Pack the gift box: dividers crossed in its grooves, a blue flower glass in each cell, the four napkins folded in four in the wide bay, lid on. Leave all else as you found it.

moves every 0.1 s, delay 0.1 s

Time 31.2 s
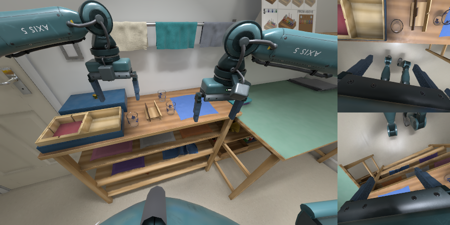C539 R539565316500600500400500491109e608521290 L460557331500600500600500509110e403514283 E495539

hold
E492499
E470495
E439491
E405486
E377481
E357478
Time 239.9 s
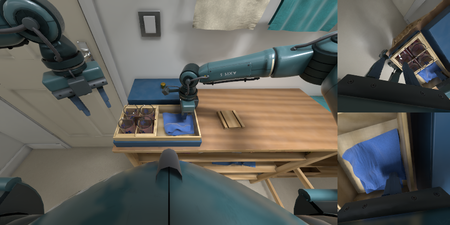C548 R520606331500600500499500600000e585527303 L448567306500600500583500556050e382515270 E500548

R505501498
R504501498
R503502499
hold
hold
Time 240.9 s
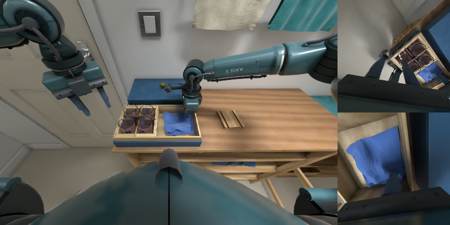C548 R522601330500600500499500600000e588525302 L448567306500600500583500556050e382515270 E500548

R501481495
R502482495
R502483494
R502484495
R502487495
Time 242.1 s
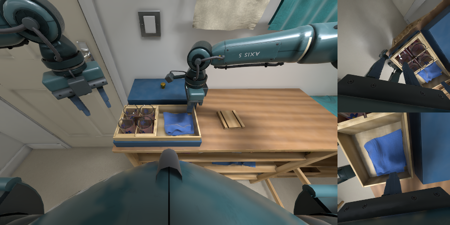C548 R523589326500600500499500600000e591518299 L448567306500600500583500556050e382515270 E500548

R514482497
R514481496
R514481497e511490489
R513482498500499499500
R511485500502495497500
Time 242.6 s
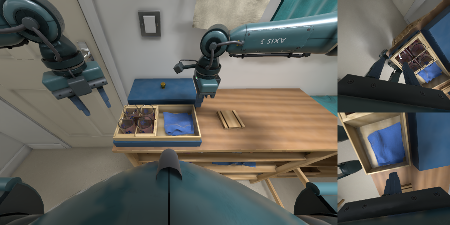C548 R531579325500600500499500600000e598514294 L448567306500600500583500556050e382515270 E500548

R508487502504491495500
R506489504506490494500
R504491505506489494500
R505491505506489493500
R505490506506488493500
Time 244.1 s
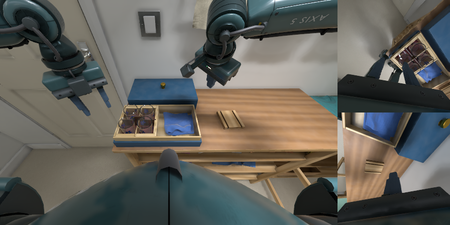C548 R540560333523588541436481574000e598502287 L448567306500600500583500556050e382515270 E500548

R505488507507487493500
R504488506507487492500
R503488506507487492500
R503488506507487493500
R504487506507487493500
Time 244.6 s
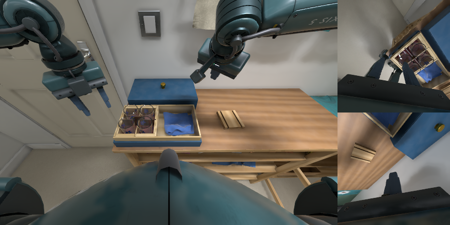C548 R542554336522578558418484554000e601500284 L448567306500600500583500556050e382515270 E500548

R504487506507487492500
R503488506506487492500
R502488506506487493500
R503489506507488493500
R503489505507488493500e509499490
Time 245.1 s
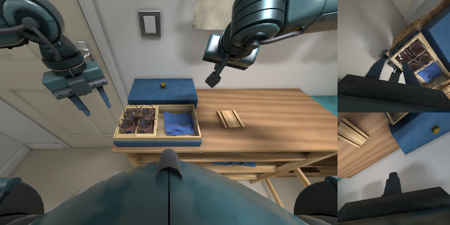C548 R544547339517568572405491531000e605500279 L448567306500600500583500556050e382515270 E500548

R502489505506488494500
R502488506506489494500
R502486510508491495500
R501483515509492496500
R500481520510494497500
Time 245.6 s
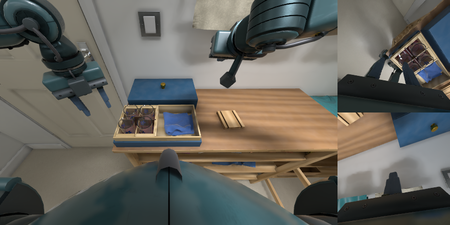C548 R545541343509556583401499511000e610501275 L448567306500600500583500556050e382515270 E500548

R500480523511496499500
R500480523511497500500
R500480523511497500500
R500481522511497500500
R500482520510497499500
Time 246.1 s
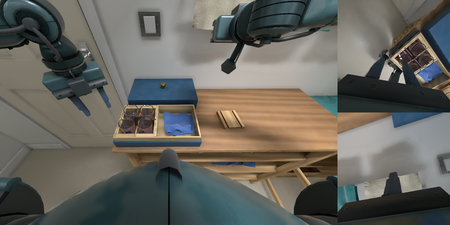C548 R545530355503538592400500504000e612503275 L448567306500600500583500556050e382515270 E500548

R500483519509497499500
R499485516508497500500e499500501
R500491510505498500500
hold
R500500500
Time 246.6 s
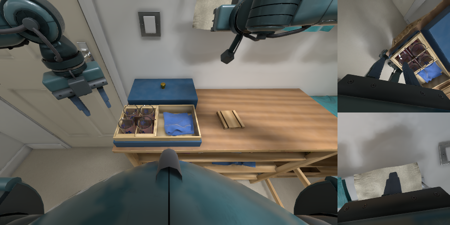C548 R545523363499526597400501499000e612504276 L448567306500600500583500556050e382515270 E500548

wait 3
R500500501
R500500503
R500500504
R500500505
R500500505
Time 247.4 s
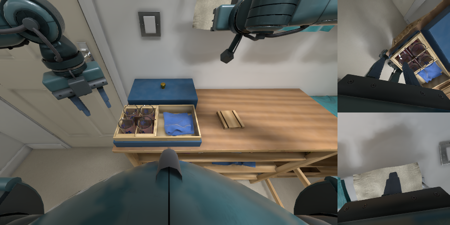C548 R545523364499526597400501499000e611504276 L448567306500600500583500556050e382515270 E500548

R500500505
R499500504
R499500504
R500500504
R500500505
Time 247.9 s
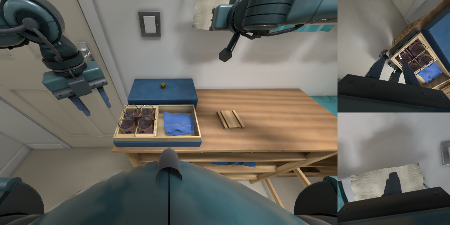C548 R545523367499526596400501499000e610504277 L448567306500600500583500556050e382515270 E500548

R500500505
R500500505
R500500504
R500500504
R500500505
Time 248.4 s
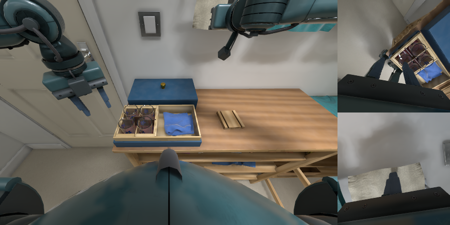C548 R545523369499526596400501499000e610504278 L448567306500600500583500556050e382515270 E500548

R500500505
R500500505
R500499504
R500499504
R500500504
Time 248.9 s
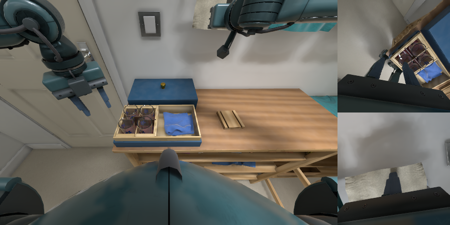C548 R545523372499526597400501499000e609505279 L448567306500600500583500556050e382515270 E500548

R500500505
R500500505
R500500505
R499500504
R499500504
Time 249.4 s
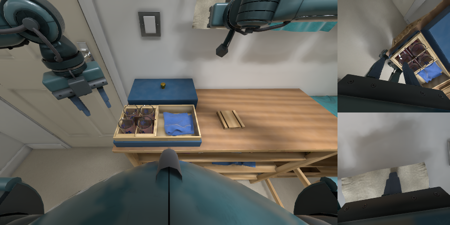C548 R545523374499526597400501499000e608505280 L448567306500600500583500556050e382515270 E500548

R500500505
R501500505
R500500505
hold
R500500501
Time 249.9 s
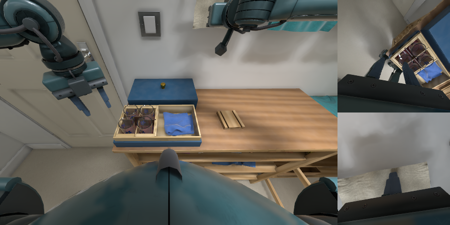C548 R545523377499526596400501499000e607505282 L448567306500600500583500556050e382515270 E500548

hold
hold
hold
R500499491 L502496503501498499500
R500498482 L503492506502496499500
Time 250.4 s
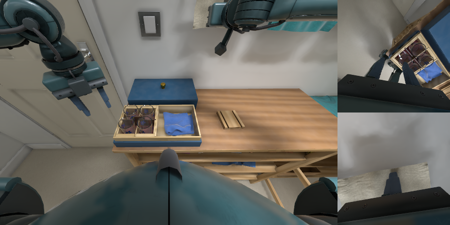C548 R545523377499526597400501499000e607505282 L448567306500600500583500556050e382515270 E500548

R500498476 L504489507502495498500
R500498476e507496489 L504488508502495498500
R500498477500501501500e506495489 L505488508502494498500
R500497480499502503510 L505488509503494498500
R499497486497503506506 L506487509503494497500
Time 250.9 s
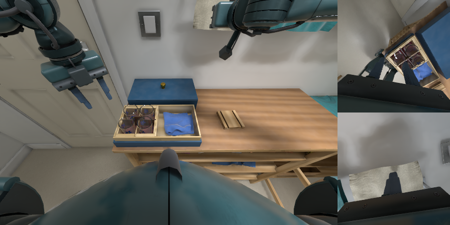C548 R545522366500526597400500500000e611503277 L450561310503600504577495563050e383513270 E500548

R498496492495505509506 L505486510503493497500
R497496495494506511500 L505485511503493498500
R497495496494506511505 L506485511503493498500
R497496497493506512500 L506485511503493497500
R497496497493506512500 L506484511503492497500
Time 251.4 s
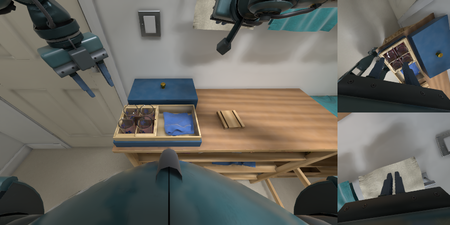C548 R544520361503534594402484509008e609501276 L453554315506599510568488572050e385510272 E500548

R496496497493507512500 L506484511504492497500
R497495496493507513505 L507484512504492497500e506490500
R496494496493507513500 L506483512504492497500
R497495496493507513500 L506482512503492497500
R496495496493507513500 L506482513503492497500
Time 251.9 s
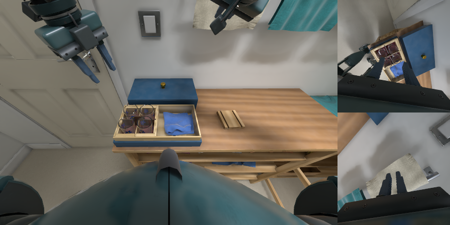C548 R542517359505547588410464524013e606499277 L456545322510598518556480580050e388506272 E500548

R496495496493507514505 L507483513504492497500
R495494496493507514500 L507483512504492497500
R496495496493507513503e495494500 L506482512504492497500
R496495496493507513500 L506482513504492497500
R495494496493507513503 L507482513504492496500
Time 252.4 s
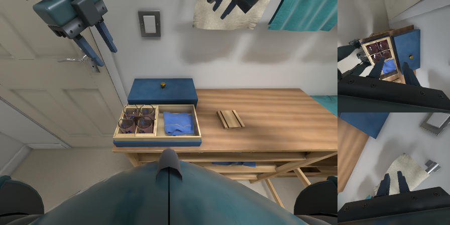C548 R539514356502559581426447541021e603497278 L460535328512596526542472586050e392502274 E500548

R495494496493507513500 L507482512504493495500
R495495496493508513503 L506482512505494495497
R496495495493507514500 L506481512505494495500
R496494495493507513500 L507481512505495495497
R496494496493507513500 L507482512505495495500e505493499
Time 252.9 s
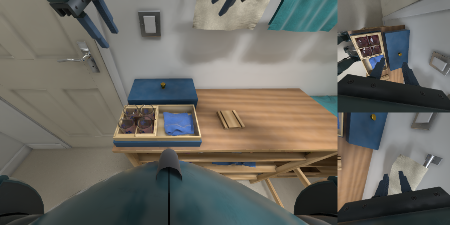C548 R537511354496569572447437557027e601496279 L463526335516592535528462588047e395499275 E500548

R494495497494507512505 L506483511504495495500e505493499
R495495496494506512500 L506483511504495495500e505494500
R496495496494506512500 L507483511505495495500e505495500
R496494497494506511500 L506484510505495495500
R495495497494506511504 L505484510504496495497
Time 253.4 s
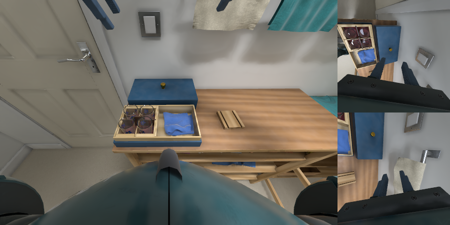C548 R535508352488576564470435570032e600496280 L467516341521587544516453587045e398496275 E500548

R495495497494505511500 L505485510503496496500
R497495497495505510500 L505486510504496496497
R497495497496505509500 L505487509504496496500
R496496497496505509504 L504487507503497496500
R496496498495504508500 L504488507503497497500
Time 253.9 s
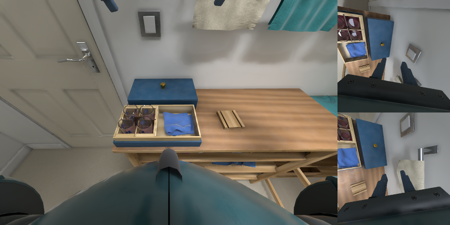C548 R532506350479579558489439578036e600496281 L469508346524582552505446584041e401494276 E500548

R497497498496504507500 L504489507503497497500
R498498498498502504500 L502494504502498498500
hold
L500500500
hold
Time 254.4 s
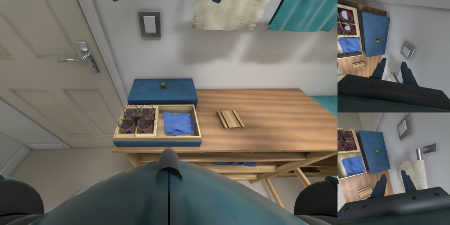C548 R531504349474579555499443582040e599496281 L471504349525579556499442582041e403492276 E500548

hold
B500497500
B500493500
B501487500
B501482500
B501478500
B501474500
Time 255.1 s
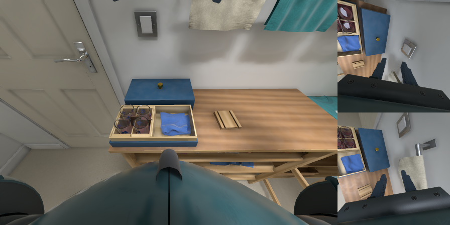C548 R531504349474579555499443582040e600496281 L471504349526579556500443582041e403492276 E500548

B501470500
B501467500
B501465500
B502464500
B502463500
